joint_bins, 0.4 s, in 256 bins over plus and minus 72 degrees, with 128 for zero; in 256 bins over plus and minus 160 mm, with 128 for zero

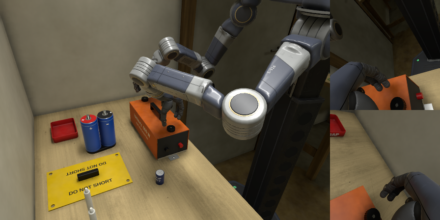R joints 24 30 -52 100 -12 -104 65, 501 -182 162, 0 0 -100, 74 -67 0, 55, tips 15 11 124, 24 80 126, 6 83 125, -10 40 66, -21 39 60. L joints 25 63 -77 72 97 -97 -95, 422 61 162, 0 0 -100, 79 62 0, 55, tips 15 -11 124, 24 -80 126, 6 -83 125, -10 -40 66, -21 -39 60. Torso joints 688. Base. Camera 563 734 611, -15 -85 -51, -99 16 3

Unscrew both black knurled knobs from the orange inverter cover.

128 128 128 128 128 128 128 106 128 132 128 128 125 128 128 124 128 128 128 128 128 128 128 128 128 128 128 128 128 128 106 128 124 128 128 131 128 128 132 128 128 128 128 128 128 128 128 128 128 128
